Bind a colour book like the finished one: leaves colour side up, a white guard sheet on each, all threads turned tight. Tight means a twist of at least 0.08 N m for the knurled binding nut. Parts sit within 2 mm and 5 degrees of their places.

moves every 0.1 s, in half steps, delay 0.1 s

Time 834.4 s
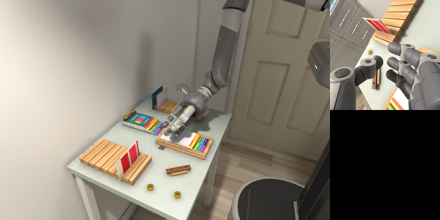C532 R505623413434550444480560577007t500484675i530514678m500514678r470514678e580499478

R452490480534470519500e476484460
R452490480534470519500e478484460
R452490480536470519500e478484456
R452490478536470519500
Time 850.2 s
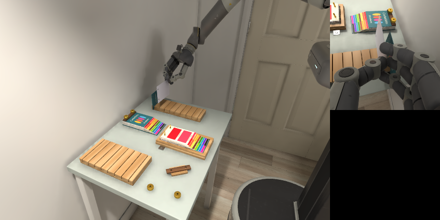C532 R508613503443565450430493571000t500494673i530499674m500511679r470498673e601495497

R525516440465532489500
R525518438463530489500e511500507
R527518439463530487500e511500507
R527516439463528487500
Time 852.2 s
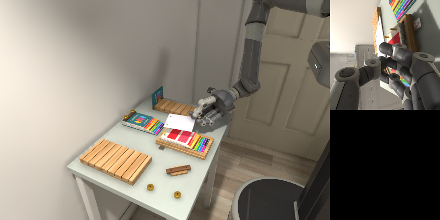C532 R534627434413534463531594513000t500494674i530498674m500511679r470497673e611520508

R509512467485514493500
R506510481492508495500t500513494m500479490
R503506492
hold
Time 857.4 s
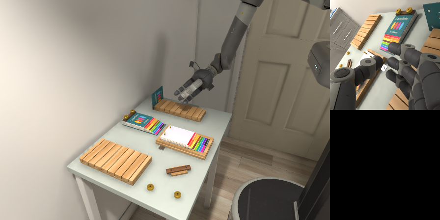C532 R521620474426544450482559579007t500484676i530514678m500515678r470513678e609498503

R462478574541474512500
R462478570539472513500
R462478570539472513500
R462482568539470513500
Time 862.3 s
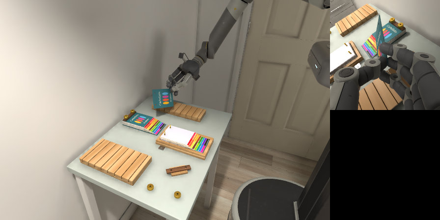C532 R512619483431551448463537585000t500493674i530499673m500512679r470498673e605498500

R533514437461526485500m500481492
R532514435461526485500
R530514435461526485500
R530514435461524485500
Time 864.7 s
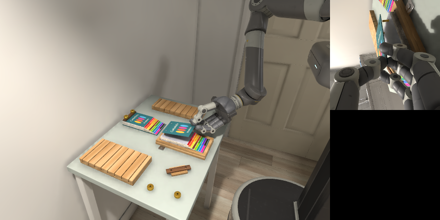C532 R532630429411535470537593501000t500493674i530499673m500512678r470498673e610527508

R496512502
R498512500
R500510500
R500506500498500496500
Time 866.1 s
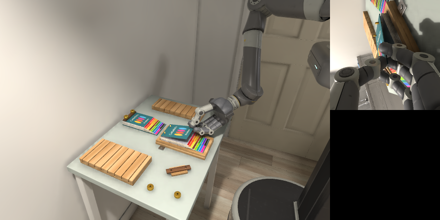C532 R531633430414539469542591498000t500492674i530498673m500512679r470498673e608526507

Rt500498500i500502500m500501500r500502500
Rt500497499i500503500m500502499r500503500
Rt500494500i500509501m500505500r500509501
hold
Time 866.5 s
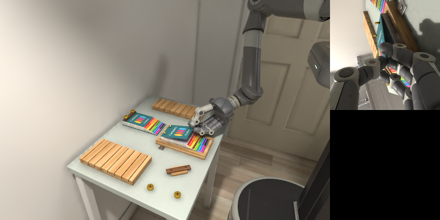C532 R531633430414539469542591498000t500491674i530499673m500512679r470499673e608526507

Ri500507502r500507502
Ri500503501
R504500498i500502501
R511500493
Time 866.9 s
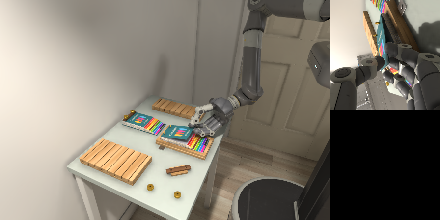C532 R531633430414539469542591498005t500487675i530507675m500515679r470507675e608526507

R521500488
R531500485t500499501i500502501m500499500r500503501
R531494487i500503501
R527486492t500498501i500504502m500498500r500504502
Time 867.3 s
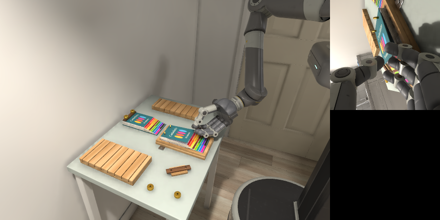C532 R536633427414539469542591498006t500486675i530508676m500516679r470509676e609527508

R517480492502494502500i500504502r500504502e511484507
R505478490508482503500e502468500
R493480489515470507500i500502501r500503501
R486482483519460510500t500499500
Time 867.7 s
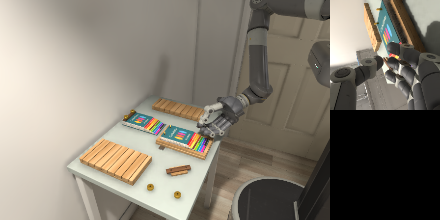C532 R539629425416539463540591506006t500485676i530512678m500514679r470512678e609520507

R484488481521456510500i500501500
R484492481523454510500i500501500
R484494481525454512500
R484494481527456512500
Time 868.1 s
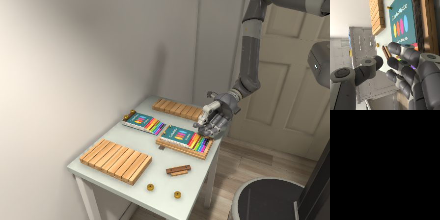C532 R536626420429541443526591533007t500484676i530513678m500514679r470514678e602509502

R482496479527456512500
R482496478527456512500
R482498478527458512500
R480498478527458512500
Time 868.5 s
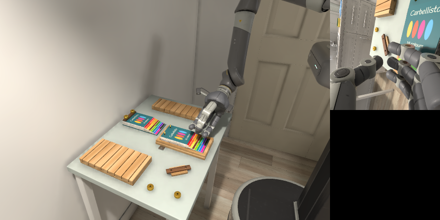C532 R533625415446548431502583556007t500484676i530514678m500514679r470514678e593500493

R480498478529458511500
R480500476529458511500
R482500474529458511500
R480500474529458511500
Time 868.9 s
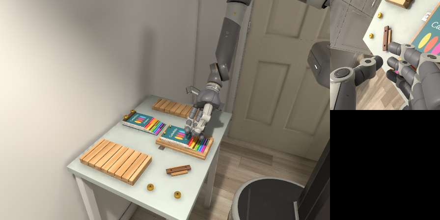C532 R529626410464560428475568569007t500484676i530514678m500514679r470514678e583492479

R480500476529458511500
R480500474529458511500
R480500474529458511500
R479500472529458511500
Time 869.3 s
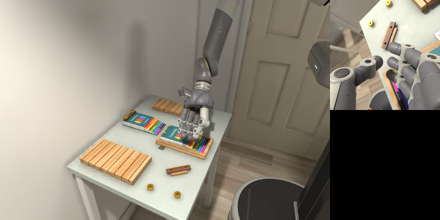C532 R525626405478571433450551570007t500484676i530514678m500514679r470514678e577486466

R481500472529458511500
R481500472529458511500
R481500472529456511500
R481500472529456511500
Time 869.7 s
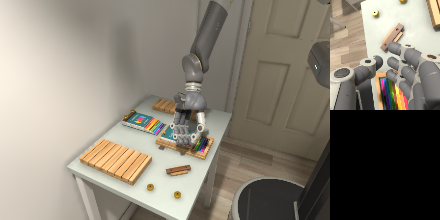C532 R521626399493584447422528556007t500484676i530514678m500514679r470514678e570480441

R481500472529458511500
R483500471529458509500
R483500471529456509500
R483500471529456509500
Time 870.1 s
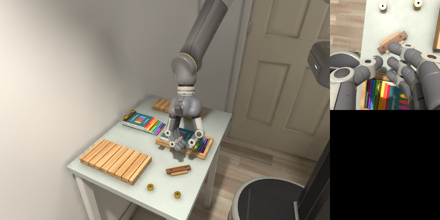C532 R517627394500593463407514534007t500484676i530514678m500514679r470514678e569478425

R483500471529458509500
R486500473529458509500
R488502475527458508500
R488504477523462506500
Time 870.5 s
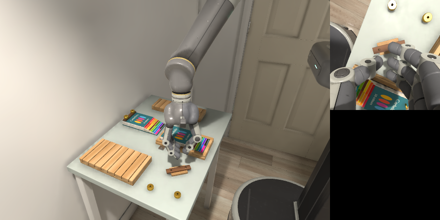C532 R513627387502599486400502499007t500484676i530514678m500514679r470514678e571479401

R492506481518470504500
R495508486514480503500
R497510492510488503500
R498506498504494502500
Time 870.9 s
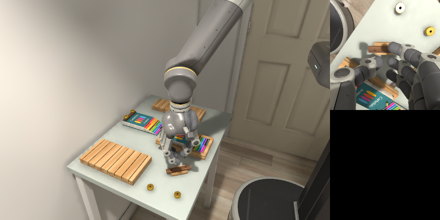C532 R511628384501600499402500479007t500484676i530514678m500514679r470514678e572482391

R500500500
hold
hold
Rt500496502i500506502m500504501r500506502
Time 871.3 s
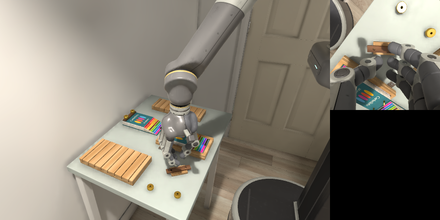C532 R511629384500600500403500477007t500484676i530514678m500514679r470514678e572482391

Rt500478507i500525506m500522505r500525506
Rt500453508i500574500m500548506r500574500
Rt500434501i500597482m500560501r500596482
Rt500442494i500581475m500556494r500581474
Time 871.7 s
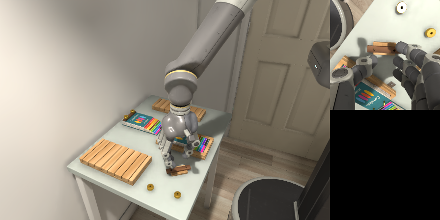C532 R511629384500600500403500477065t500457684i530559685m500545685r470559685e572482391

Rt500462492
Ri500518487r500518487
Rt500491497r500507494
Rt500496498
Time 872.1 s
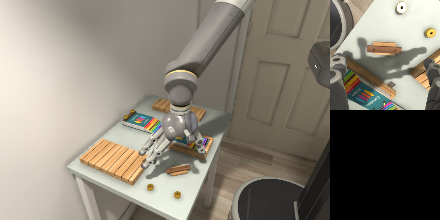C532 R511629384500600500403500477152t500411678i530621660m500589679r470621660e572482391

R500502500t500506499i500502498m500492500
R500506502t500511499m500488500
R502510502t500510499m500489500
R502512500t500509499m500490499
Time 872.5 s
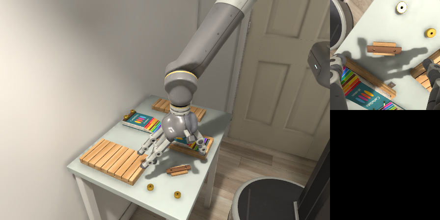C532 R511629384500600500403500477144t500415677i530622659m500582679r470624657e572482391

R502514500t500508500m500489500
R500516500t500507500m500489500
R500518502t500507500m500489500
R500518502t500507500m500496500
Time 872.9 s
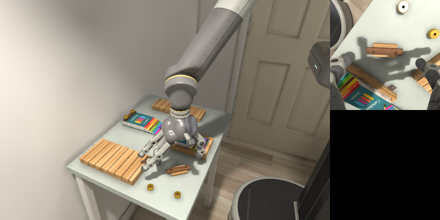C532 R511632384500600500403500478121t500425676i530622660m500569678r470624657e571485391

R500518500t500507500m500496500
R500520500t500507500
R500520500t500498500i500502498m500494500r500499501
R500518500t500500499i500503497m500499500r500501500
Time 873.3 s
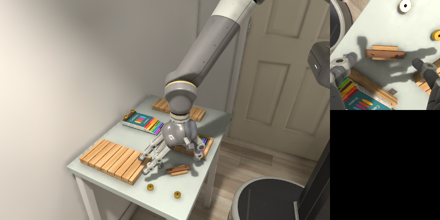C532 R511637384500600500403500477108t500432676i530622660m500563678r470624657e569488391

R502518500t500503500
R502518502t500503500i500503497m500497500r500500501
R500516502t500506500i500500499m500491500r500494505
R498514500t500502500i500503497m500499500r500499501
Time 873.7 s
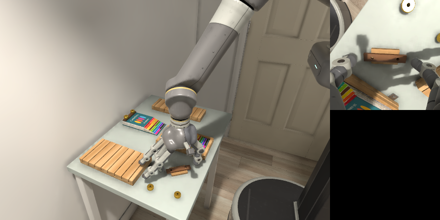C532 R512641384500600500403500477103t500434676i530621660m500560678r470625657e568492391

R500512500i500505496m500504500r500502498
R500510500i500508493r500505496
R500506500i500505496r500504497
hold
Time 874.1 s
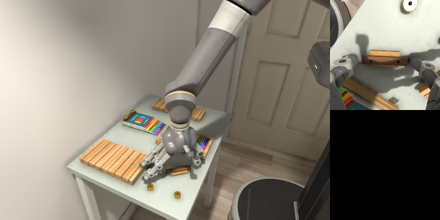C532 R511644384500600500403500477103t500435676i530624657m500561678r470624658e567494391

Rr500499500
Rr500500499
Rr500498502
Rt500509500m500492500r500502498
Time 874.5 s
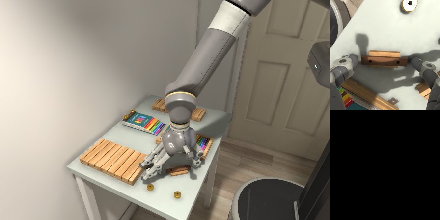C532 R511644384500600500403500477103t500435676i530624657m500562678r470622659e567493391

Rt500502500m500498500
Rt500505500i500497502m500493500r500500499
Rt500507500i500493506m500489500r500496503
Rt500509500i500493506m500487500r500492506
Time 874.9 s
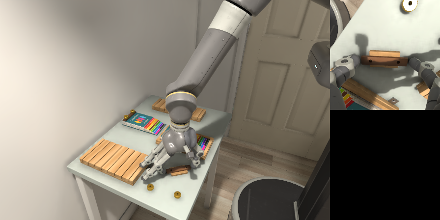C532 R511644384500600500403500478093t500440676i530623659m500556678r470622660e567493391

Rt500510499i500492506m500488499r500491507
Rt500510499i500492506m500488499r500491507
Rt500510500i500492506r500492506
Rt500511500i500492505m500486499r500492506
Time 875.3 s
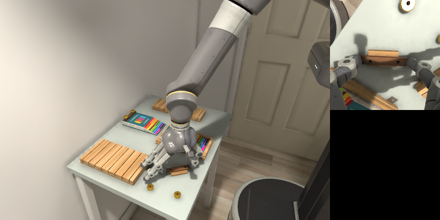C532 R511643384498600500403498477085t500444676i530613666m500552678r470616664e568493391

Ri500492505
R506504501i500492505
R506498501i500492505
R504488502
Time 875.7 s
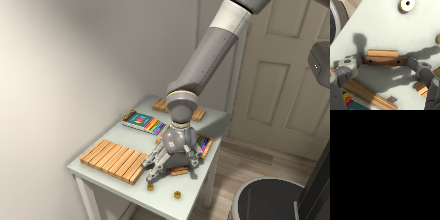C532 R511643384498600500403498477084t500444676i530604672m500552678r470614666e568492391

R502476502
R497468510500494496500
R492466523500486498500
R490468543498476498500
